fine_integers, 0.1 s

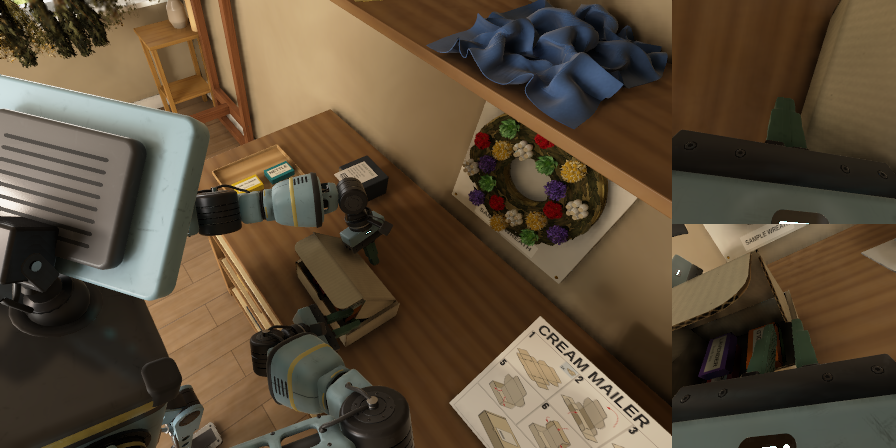R 523 -111 103, 95 -6 -31, -9 -99 -11, 20. L 688 8 59, 12 -41 -90, -99 -4 -12, 0. Base. Camera 250 -404 946, 37 50 -78, 82 -57 3
52303,-11080,10283,-25085,2188,-18236,2004,68821,782,5931,20502,-20171,5634,0,0,0,0

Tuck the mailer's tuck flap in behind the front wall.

51280,-11450,10784,-25139,1526,-18221,1704,68729,577,5330,20522,-20168,5678,165,-5,8,3
